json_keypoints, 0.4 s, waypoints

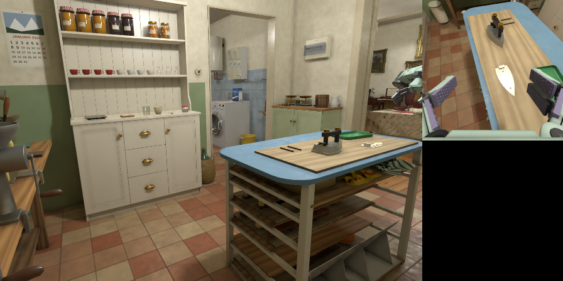R 676 38 1030, 74 7 -67, 9 -100 0, 120. Base. Camera 1802 1161 1129, -11 -97 -22, -99 12 -3
{"arm": {"points": [587.4, 29.8, 1109.7, 670.2, 107.5, 1029.7, 682.7, -31.9, 1029.6]}, "base": [0.0, 0.0, 0.000]}

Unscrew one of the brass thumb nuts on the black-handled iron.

{"arm": {"points": [587.5, 30.9, 1109.6, 670.3, 108.5, 1029.4, 682.8, -30.9, 1029.6]}, "base": [11.8, 65.3, -0.068]}
